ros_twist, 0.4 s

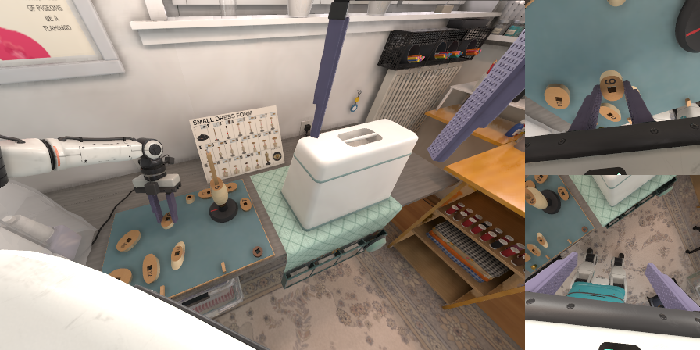R 370 -35 516, 0 0 -100, 0 -100 0, 128. L 344 467 78, -34 -14 -93, 38 -93 1, 41. Base. Camera 146 29 633, 67 25 -70, 35 -94 0

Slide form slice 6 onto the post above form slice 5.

right_twist: {linear: {x: 0.000, y: 0.000, z: 0.000}, angular: {x: 0.00, y: 0.00, z: 0.00}}
right_gripper: {position: 0.128}
left_twist: {linear: {x: 0.096, y: -0.005, z: 0.139}, angular: {x: 0.02, y: 0.01, z: -1.40}}
left_gripper: {position: 0.037}
cmd_vel: {linear: {x: 0.000, y: 0.000}, angular: {z: 0.000}}
